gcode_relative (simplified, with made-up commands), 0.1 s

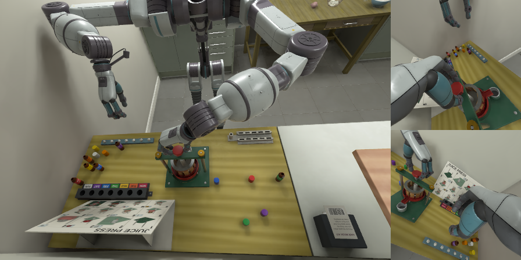R 539 -352 346, -1 0 -100, 100 -2 -1, 40, tips 21 28 153, 34 89 155, 9 88 154. L 709 -106 264, 0 -1 -100, 2 100 -1, 42, tips 21 -27 153, 34 -90 154, 8 -89 154. Base. Camera 1045 54 899, -55 -12 -82, -2 99 -13

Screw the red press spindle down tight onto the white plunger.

T1 G91 G1 X0.0 Y0.0 Z0.0 A0.0 B0.0 C0.0 S40.5
T2 G91 G1 X-0.1 Y-0.3 Z0.5 A-0.2 B-0.1 C6.3 S45.1
T2 M100 (thumb) 0.4 3.2 0.2
T2 M100 (index) -0.1 -2.3 -0.2
T2 M100 (middle) 0.0 -2.6 0.0
